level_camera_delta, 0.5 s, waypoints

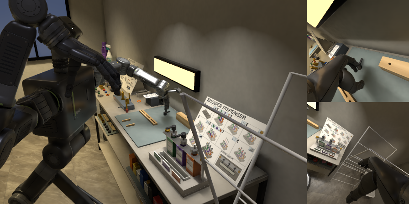R -159 187 551, 0 100 0, 97 0 24, 96, tips 15 -12 123, 21 106 124, 4 106 125, -13 107 122, -28 104 102. L 76 649 1477, 0 100 -1, -14 -1 -99, 34, tips 15 -23 124, 24 -71 125, 6 -71 125, -10 -40 66, -22 -39 60. Base. Camera 736, -1 37 93, 100 2 0

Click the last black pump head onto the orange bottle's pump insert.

R500500500t500500500 L495529569501465499499t500500500i500500500m500500500r500500500l500500499 B500500500
